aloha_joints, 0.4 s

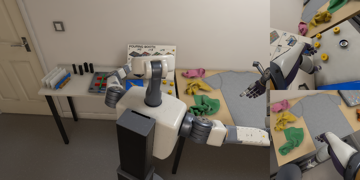R joints 67 65 -37 89 84 -100 50, 541 -392 1074, -24 49 -84, 85 -31 -42, 96, tips 15 -12 123, 21 106 124, 4 106 125, -13 107 122, -28 104 102. L joints 63 37 -54 58 85 -65 -41, 696 268 862, -1 0 -100, -64 77 0, 54, tips 15 -12 124, 24 -81 125, 7 -81 125, -10 -40 66, -21 -39 60. Torso joints 660. Base. Camera -534 -234 1846, 67 37 -65, 48 -88 -1
[1.101, 0.641, -0.934, 1.014, 1.490, -1.141, -0.722, 0.56, 0.015, -0.012, 0.124, 0.024, -0.081, 0.125, 0.007, -0.081, 0.125, -0.010, -0.040, 0.066, -0.021, -0.039, 0.060, 1.172, 1.126, -0.648, 1.555, 1.465, -1.738, 0.879, 1.00, 0.015, -0.012, 0.123, 0.021, 0.106, 0.124, 0.004, 0.106, 0.125, -0.013, 0.107, 0.122, -0.028, 0.104, 0.102, 0.660, 0.000, 0.000, 0.000]

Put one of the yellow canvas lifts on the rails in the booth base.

[1.083, 0.645, -0.937, 1.047, 1.478, -1.123, -0.699, 0.49, 0.015, -0.019, 0.124, 0.024, -0.076, 0.125, 0.007, -0.076, 0.125, -0.010, -0.040, 0.066, -0.021, -0.039, 0.060, 1.172, 1.126, -0.648, 1.555, 1.465, -1.738, 0.879, 1.00, 0.015, -0.012, 0.123, 0.021, 0.106, 0.124, 0.004, 0.106, 0.125, -0.013, 0.107, 0.122, -0.028, 0.104, 0.102, 0.660, 0.000, 0.000, 0.000]
